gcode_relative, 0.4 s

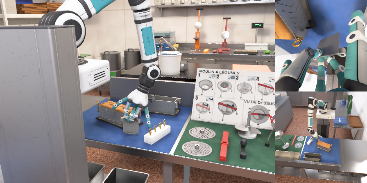R 400 -66 91, -21 38 -90, -97 -18 15, 0, tips 0 -5 146, 100 -33 140, 6 7 146, -5 7 146, -95 -31 142. Base. Camera -588 -529 552, 88 37 -29, 38 -92 -2

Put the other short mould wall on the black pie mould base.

G91 G1 X13.1 Y-4.4 Z55.9 A0.3 B-7.9 C15.4 S23.0
M100 (little) 2.7 1.3 1.5
